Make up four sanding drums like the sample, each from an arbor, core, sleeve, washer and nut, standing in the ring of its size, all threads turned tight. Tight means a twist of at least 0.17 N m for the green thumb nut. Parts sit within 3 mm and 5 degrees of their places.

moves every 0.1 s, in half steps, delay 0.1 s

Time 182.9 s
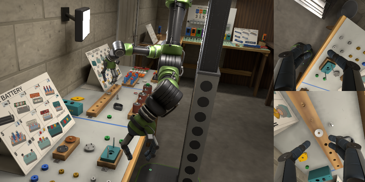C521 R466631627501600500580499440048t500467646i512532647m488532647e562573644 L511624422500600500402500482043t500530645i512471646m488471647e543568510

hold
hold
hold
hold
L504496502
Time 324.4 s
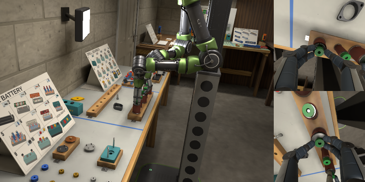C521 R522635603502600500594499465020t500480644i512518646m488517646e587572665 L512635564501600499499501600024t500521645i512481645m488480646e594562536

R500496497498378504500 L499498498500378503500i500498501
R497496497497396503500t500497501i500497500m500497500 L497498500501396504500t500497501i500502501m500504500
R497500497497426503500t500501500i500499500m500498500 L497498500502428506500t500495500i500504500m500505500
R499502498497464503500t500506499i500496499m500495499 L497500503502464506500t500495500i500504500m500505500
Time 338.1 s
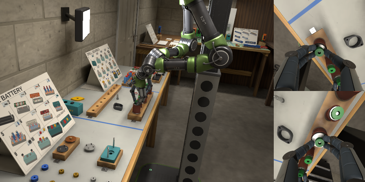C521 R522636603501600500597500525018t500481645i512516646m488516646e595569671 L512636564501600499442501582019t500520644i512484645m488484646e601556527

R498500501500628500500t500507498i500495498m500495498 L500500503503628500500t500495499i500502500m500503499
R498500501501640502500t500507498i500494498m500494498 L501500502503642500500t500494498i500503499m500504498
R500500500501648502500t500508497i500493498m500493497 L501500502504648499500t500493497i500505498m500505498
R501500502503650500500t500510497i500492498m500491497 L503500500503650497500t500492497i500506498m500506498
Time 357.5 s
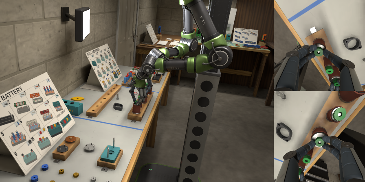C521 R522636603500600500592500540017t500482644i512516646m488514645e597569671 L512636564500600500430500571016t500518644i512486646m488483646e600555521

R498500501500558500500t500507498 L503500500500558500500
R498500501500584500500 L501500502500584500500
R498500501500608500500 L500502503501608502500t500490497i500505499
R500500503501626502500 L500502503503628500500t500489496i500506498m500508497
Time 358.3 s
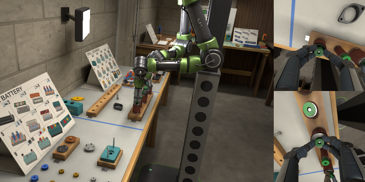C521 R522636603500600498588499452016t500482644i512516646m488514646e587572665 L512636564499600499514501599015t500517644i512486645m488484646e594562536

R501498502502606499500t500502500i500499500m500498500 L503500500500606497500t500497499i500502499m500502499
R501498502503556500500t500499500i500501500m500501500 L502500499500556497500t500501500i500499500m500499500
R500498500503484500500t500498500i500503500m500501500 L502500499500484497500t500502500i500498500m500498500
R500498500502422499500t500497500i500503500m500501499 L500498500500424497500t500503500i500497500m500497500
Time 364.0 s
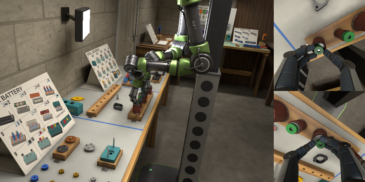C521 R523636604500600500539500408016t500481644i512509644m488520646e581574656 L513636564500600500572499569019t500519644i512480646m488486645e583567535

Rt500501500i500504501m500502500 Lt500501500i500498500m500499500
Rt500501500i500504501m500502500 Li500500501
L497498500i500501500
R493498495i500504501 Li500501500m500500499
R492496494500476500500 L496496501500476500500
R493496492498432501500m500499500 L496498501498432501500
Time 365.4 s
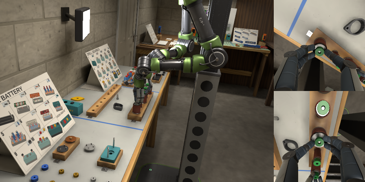C521 R522636603502600500600498500022t500479645i512517646m488518646e592570669 L512636564502600498465502594024t500522645i512482647m488481646e599558532

Rt500518492i500485494m500488495 Li500505500
Rt500515495m500491497 Lt500489496i500507497m500507498
R501500502500500500500t500514495i500484494m500491497 Lt500479492i500514494m500516495
Lt500473487i500519491m500521492
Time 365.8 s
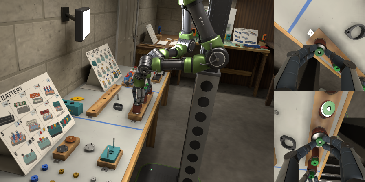C521 R521636603503600499600497507014t500484643i512516646m488515644e593570669 L512636564502600497458504591020t500521645i512486646m488480646e599558528

R502500499500508500500 L500500500500510500500t500482492i500514493m500513495
R502500499500522500500 L500500500500524500500t500483493i500515494m500513495
R500500500500536500500 L502498499500536500500t500481492i500516493m500515495
R500500500500546500500 L503498500500546500500t500478490i500518492m500518493
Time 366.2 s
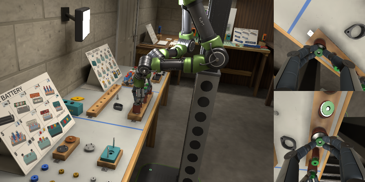C521 R521636603503600499600497504014t500484643i512516646m488515645e592570669 L512636564501600497462504592014t500517643i512488645m488484645e598558529

R500500500500550500500 L503500500500550500500t500476488i500519491
R500500500502552499500t500517493i500483493m500489496 L503500500502552499500
R500500500502554499500t500520491i500481492m500487495 L502500499502554499500
R502500499502554499500t500522489i500479491m500485494 L503498500502554499500
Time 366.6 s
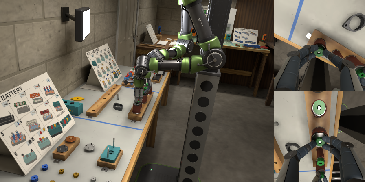C521 R521636603503600498597496476014t500484643i512516645m488515645e589571667 L512636564500600496488504599013t500517643i512489645m488484645e595561533

R502502499500554500500 L504500499502554499500t500477489i500516493m500519492
R500502497500554500500t500521490 L506498500500554500500i500511495m500520491
R500502497500554500500m500483493 L507500499500554500500
R499506496500554500500t500514494i500483493m500486494 L506500500500554500500
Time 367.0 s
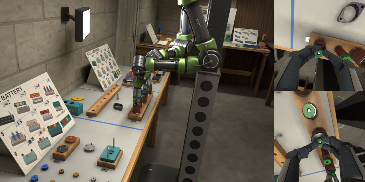C521 R521635603503600497586496450007t500490640i512514645m488514645e587572664 L511636565499600496516504599012t500516643i512492644m488483646e592563534

R499506496500554500500 L504500499502554499500
R497508497500554500500t500516492i500483492m500485494 L504500499500554497500
R497508497500554500500 L504500499500554497500
R497508497500554500500 L506500498499554498500i500508497m500523490
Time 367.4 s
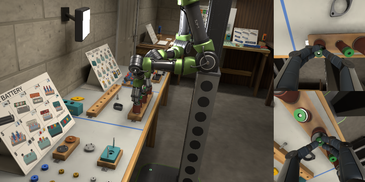C521 R521635604502600497570496429008t500489641i512513645m488514645e584573660 L511636565498600497542503590009t500515643i512495643m488482646e588565534

R497508497500546500500 L506502495499546498500
R496508495500532500500 Li500501500m500526488
Lt500483492i500507496m500523491
hold
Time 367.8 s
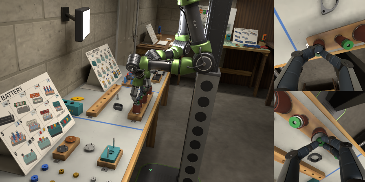C521 R522635604501600497553497415007t500490640i512513645m488516645e583573658 L512635566497600498561503579002t500510640i512500641m488482646e585566534

hold
L502508493
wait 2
R495508494499506498500 L502508493499504498500
R495508494499518498500 L502510493499516498500t500485493i500503499m500519493
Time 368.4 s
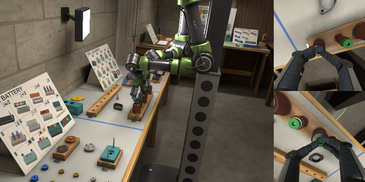C521 R522635604502600497552497414007t500490640i512513645m488516645e582573658 L512635566497600498562504578000t500510641i512502640m488484645e585566534

R495508494499528498500 L502510493499528498500
R495508494500528500500 L502510493499526498500t500484492i500504498m500520492
L502510493499518498500
Lt500482491i500506497m500521492
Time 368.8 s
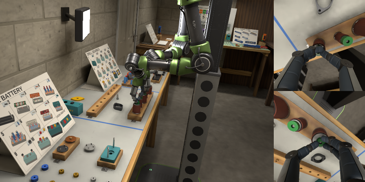C521 R522635604502600497543496410007t500491640i512512645m488516645e582574657 L512635565497600498570504572000t500510641i512502641m488484645e584566533

hold
hold
hold
R493504492 L499504493
R493498492t500511496i500487494m500486494 L499500493t500486494i500501499m500517494
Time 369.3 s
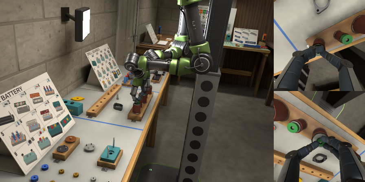C521 R522635604502600497540497408007t500491640i512512645m488517645e581574656 L512635566497600498572504569000t500510641i512503640m488484645e583567533

Rt500500501i500498498m500495498 L499498493t500498500i500489503m500507498
Rt500489505i500508501m500503501 L500500494t500510504i500478506m500496501
R495504494501502502500t500486505i500510501m500506501 L502506493502502496500t500513503i500478505m500493501
R496508495504494505500t500484505i500511502m500507502 L502512493506492495500t500515504i500479505m500491502
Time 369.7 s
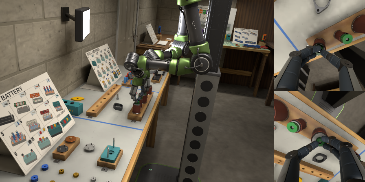C521 R522634603502600497539497408013t500486642i512515645m488517645e581574656 L512634565498600498572503569008t500514643i512493643m488484646e583567533

R502508499504454505500t500492502i500506501m500504501 L500512494505454496500t500509502i500479505m500495501
R502506499503410503500t500498501 L499510496503408497500t500502500i500477506m500499500
R503502500501372502500t500501500i500499500 L500508497502372499500i500474508
R503500497500354503500i500499500 L499508496500352500500i500472508
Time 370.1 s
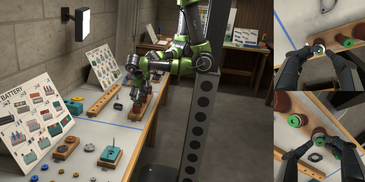C521 R521636603501600499561499421030t500475646i512523647m488522647e582573658 L512635565499600500553500585023t500524646i512490641m488478647e586566535

R500500497500346503500 L500510494500344500500t500499500i500470508
R499500496500352503500t500505500i500496500m500496500 L502510493500348497500t500496500i500484508m500504500
R497498497498390501500t500511500i500495500m500495500 L499506496500386500500t500490500i500510500m500505500
R497498497497434497500t500505500i500495500m500495500 L497500500497432500500t500493500i500517498m500505500
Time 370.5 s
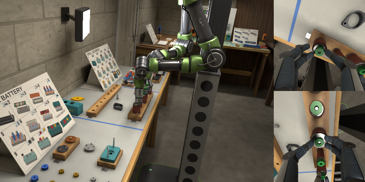C521 R522636603502600500599498487025t500478646i512520647m488520647e589571667 L512636564501600499477502597031t500522645i512468649m488480647e597560535

R499500498t500500499i500495500m500495500 L497500503496470501500t500501500i500513498m500505500
Ri500499500m500495500 Li500508499m500505500
Rt500508498i500496499m500497499 Lt500497499i500502499m500501500
R500500500500500500500t500519493i500488495m500490495 Lt500490497i500505497m500504498
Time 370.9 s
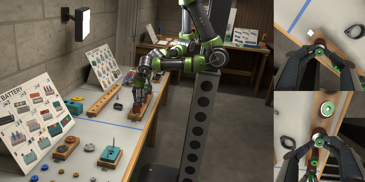C521 R522636603503600500600497507020t500479646i512517647m488515647e593570669 L512636564502600497459503591020t500521646i512484647m488484647e599558529

Rt500526489i500483493m500485493 Lt500491498i500504498
R500502500500504500500t500522490 L500502500500502500500t500492498i500504499m500505498
R500500500500516500500i500482493m500485494 L500500500500516500500i500505499m500507498
R500500500500530500500i500482492m500484493 L500500500500530500500t500492497i500506498
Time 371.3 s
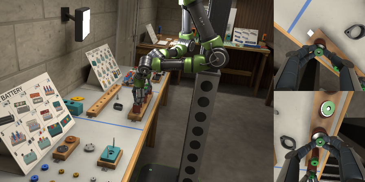C521 R521636603503600500600497506014t500484644i512517647m488514646e593570669 L512636564501600497459503591016t500518645i512485646m488484646e599558528

R500500500500542500500t500522490i500481492 L500500500500542500500t500491497i500507498m500508497
R500500500500548500500t500523489m500483493 L501500502500548500500
R501500502500550500500 L502500499500550500500t500489496i500507497m500509496
R501500502500552500500t500524488i500480491m500483493 L502500499500552500500t500488496m500509497
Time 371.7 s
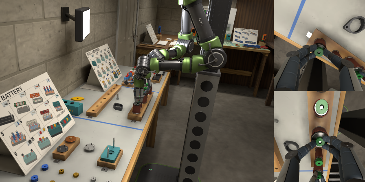C521 R521636603503600499599497486013t500484644i512516646m488513645e591571668 L512636564501600497478503598015t500518645i512486646m488484646e598559531

R503500500500552500500 L502500499500554500500t500487495i500507497m500510496
R502500499502554499500t500525487i500479491m500482492 L502500499500554500500i500508497
R502500499502554499500 L500500500500554500500t500485494i500509497m500510496
R502500499502556499500 L499500498500554500500
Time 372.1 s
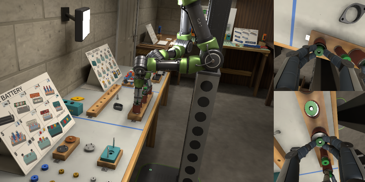C521 R521636603503600498590497457014t500484644i512515646m488515646e587572665 L512636565499600496509504600015t500517645i512485646m488485646e594562534

R500500497500554500500m500480491 L499500498500554500500t500484494i500511496m500511497
R499500496500554500500 L499500498500554500500t500484493i500512495m500511496
R498500494499554498500i500483492m500477490 L500500497500554500500t500483493i500513495m500512496
R498500494499554498500 L500500497499554498500t500482492m500513495
